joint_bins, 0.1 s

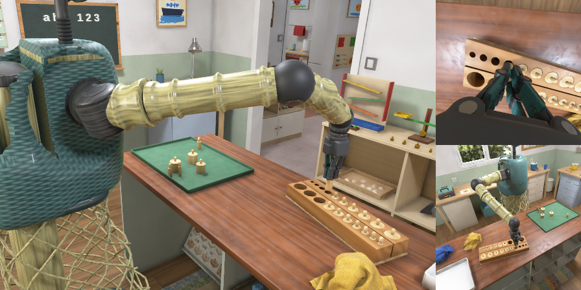R joints 111 47 45 78 -68 -66 32, 840 -466 140, -1 0 -100, -21 -98 0, 5. Torso joints 695. Base. Camera -284 -1191 727, 57 74 -36, 80 -60 3

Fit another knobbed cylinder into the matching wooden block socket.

128 128 128 128 128 128 128 0 128 128 128 128
